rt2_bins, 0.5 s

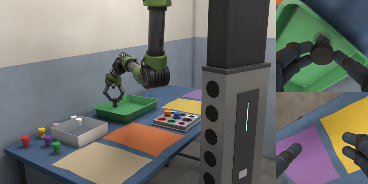R 360 -499 228, 0 1 -100, 0 100 1, 60, tips 0 -39 145, 12 38 146, -12 38 146. L 528 200 136, 18 -10 -98, 54 84 1, 28, tips 0 24 145, 12 -21 146, -12 -21 146. Base. Camera -779 835 555, 83 -50 -26, -52 -85 -3

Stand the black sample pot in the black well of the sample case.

0 128 128 128 128 128 128 133 128 128 128 128 128 128 128 128 128 71 69 129 128 129 95 228 128 128 128 128 128 128 128 128 128 128 128 128
